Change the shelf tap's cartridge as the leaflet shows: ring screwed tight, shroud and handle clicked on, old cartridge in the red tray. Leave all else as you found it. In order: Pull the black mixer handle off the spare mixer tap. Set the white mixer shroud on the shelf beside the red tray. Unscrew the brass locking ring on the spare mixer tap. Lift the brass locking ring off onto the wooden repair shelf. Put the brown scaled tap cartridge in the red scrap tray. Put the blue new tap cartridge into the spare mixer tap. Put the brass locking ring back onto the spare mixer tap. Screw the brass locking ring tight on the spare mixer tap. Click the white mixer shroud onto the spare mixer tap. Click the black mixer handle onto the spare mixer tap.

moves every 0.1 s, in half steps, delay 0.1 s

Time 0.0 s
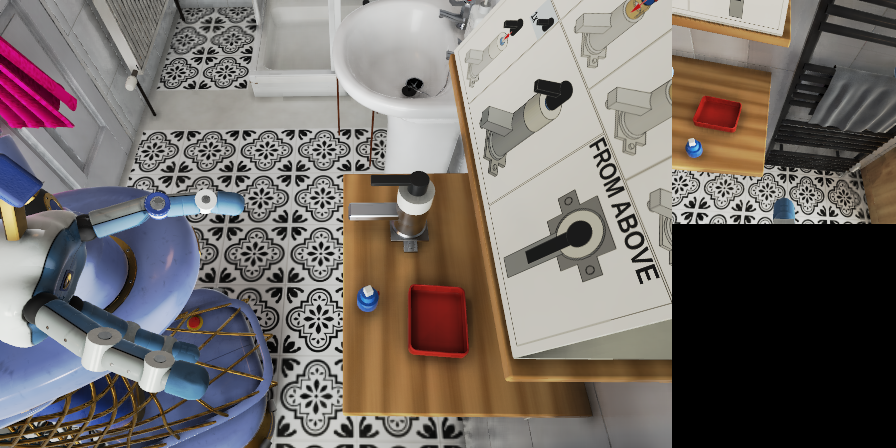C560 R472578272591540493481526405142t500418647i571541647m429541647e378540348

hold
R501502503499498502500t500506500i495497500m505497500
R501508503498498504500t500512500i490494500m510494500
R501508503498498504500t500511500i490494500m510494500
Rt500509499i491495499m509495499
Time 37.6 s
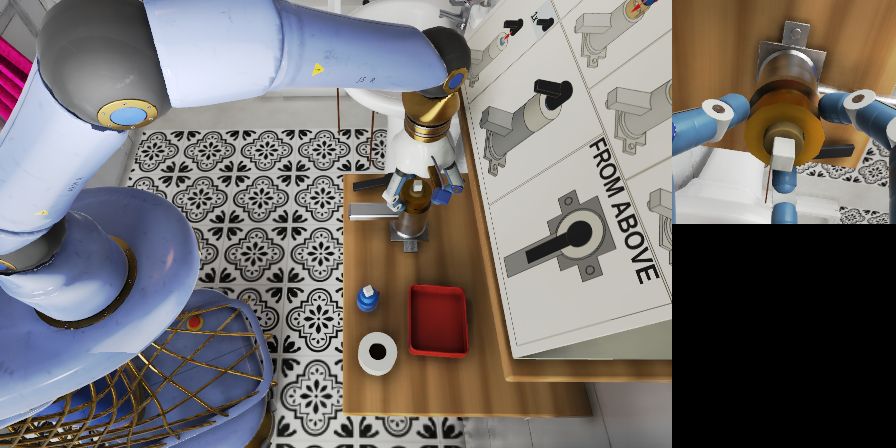C560 R527646345504600500410504544052t500466646i529517646m471517646e456555311

R500498500504608500500t500499500
R500498500504608500500t500498500i501501500
R501500498503608499500
R500500500503608499500
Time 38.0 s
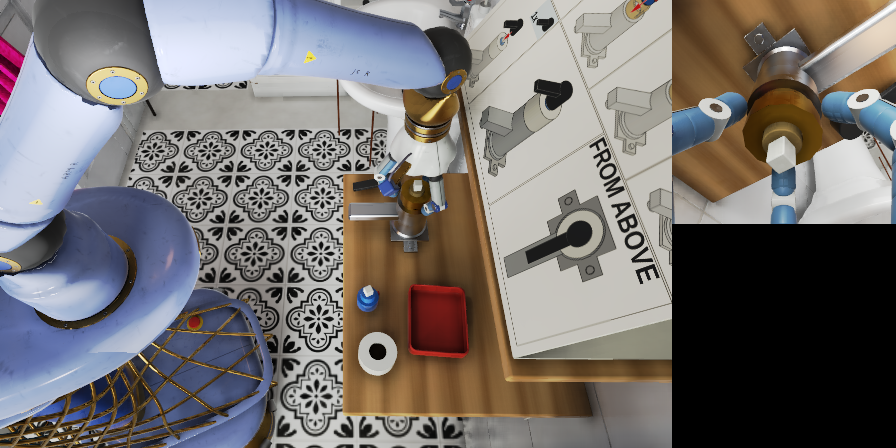C560 R527646345504600500469501595056t500464646i531518646m468518647e455553316

R500498500504608500500t500499501
R500498500504608500500
R500500500504608500500
R500500500504608500500
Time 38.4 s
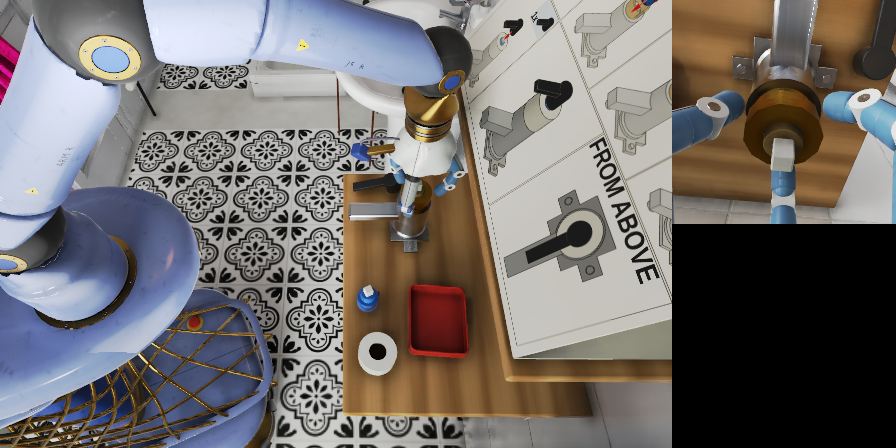C560 R527646345504600500549498587058t500463647i531519646m468518647e453552321

R499498497503608499500
R498498499503608499500
R500500500504608500500
R500500500504608500500
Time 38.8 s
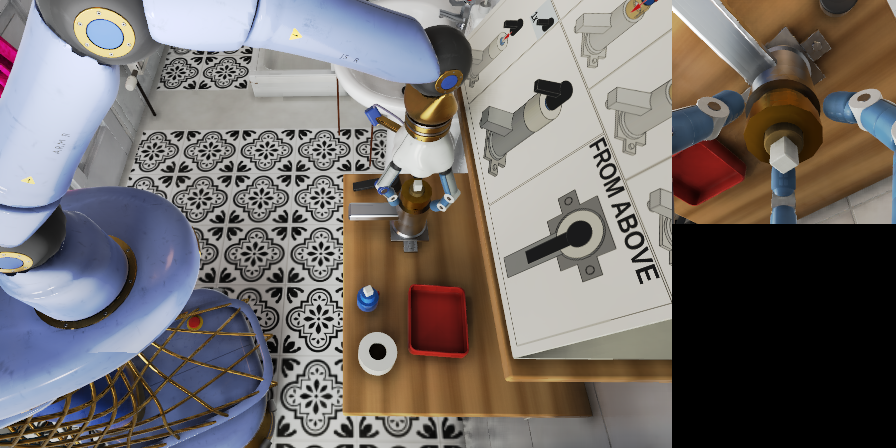C560 R527646345504600500597496524058t500463647i531519646m468518647e452552327

R500500500503608497500
R500500500503608497500
R500498500504608500500
R500498500504608500500
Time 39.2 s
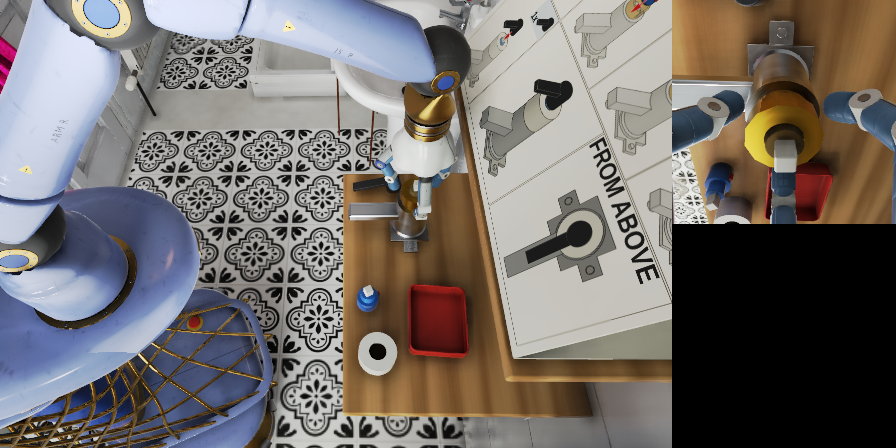C560 R527646345505600500583496445058t500463647i531519646m468518647e450553332

R500500500504606500500
R500500500503608499500
R500500500503608499500
R498498499503608497500
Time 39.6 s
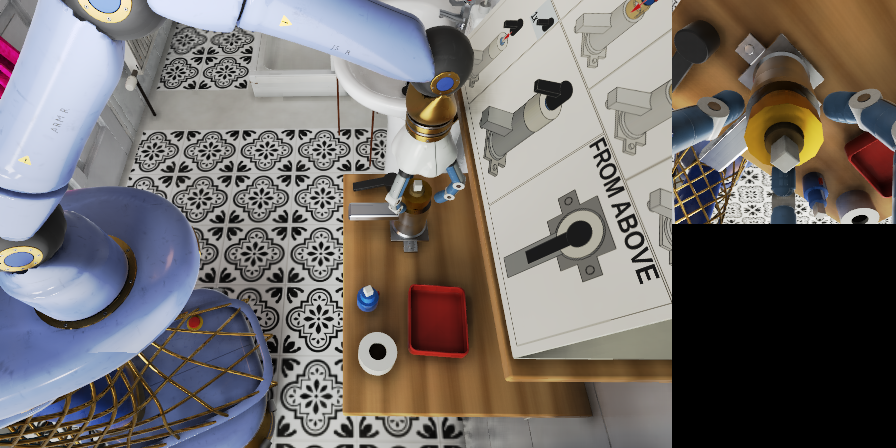C560 R527646345504600500516499401058t500463647i531519646m468518647e450554337

R498498499505608498500
R500500500504608500500
R502500501503600499500
R499500502503562499500
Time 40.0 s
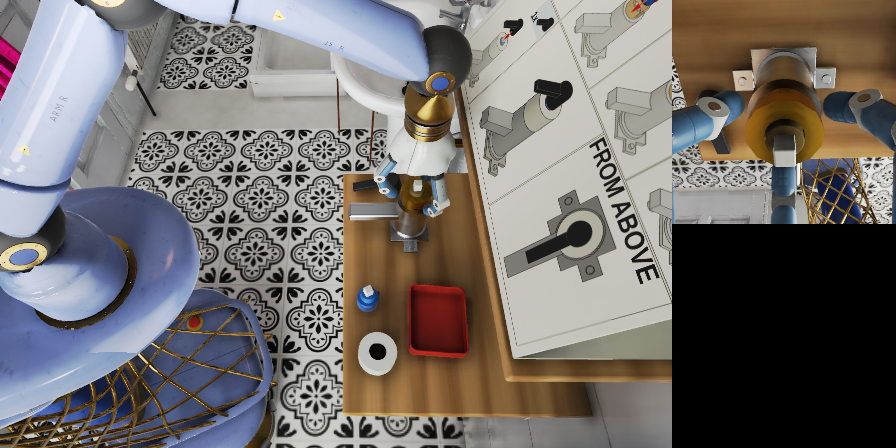C560 R527646344504600500439503421058t500463647i531519646m468518647e448556342

R498500499
R501500498500502500500
hold
Rt500504500i499499501m502499500
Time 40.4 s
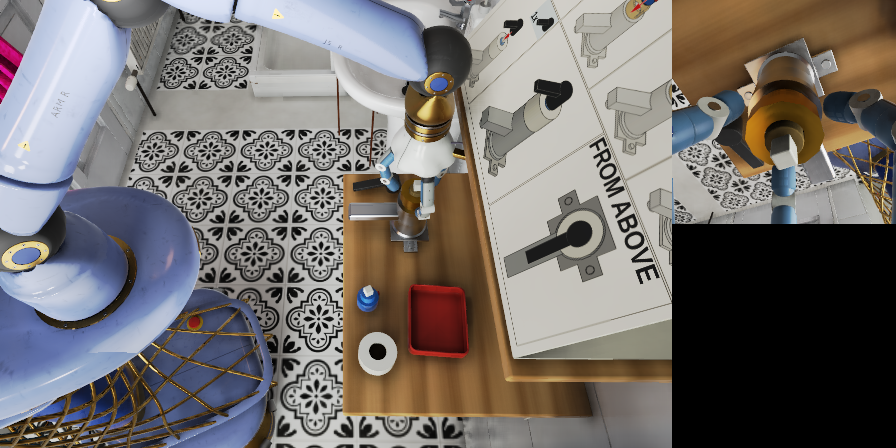C560 R527646344504600500420504441058t500463647i531519646m468518647e448556344

R500498500500498500500t500509500i494496501m507496500
R500500500500496500500t500502499i499499500m502499500
R500500500500492500500t500506498i493496498m507496498
R500500500498486499500t500511496i486492495m514492495
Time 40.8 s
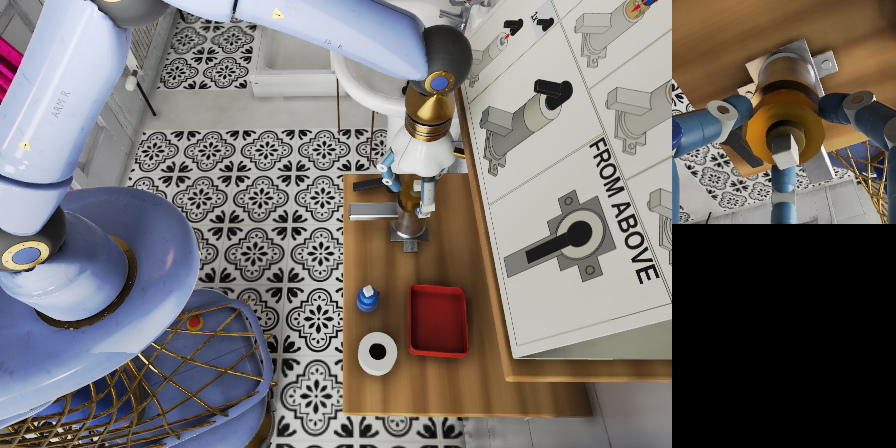C560 R527646345504600500421504439049t500469647i529517647m472516647e448556344

R500498500498476499500t500517495i480488492m520489492
R500498500497462501500t500515495m520490492
R500498500497434501500
R500498500497406501500
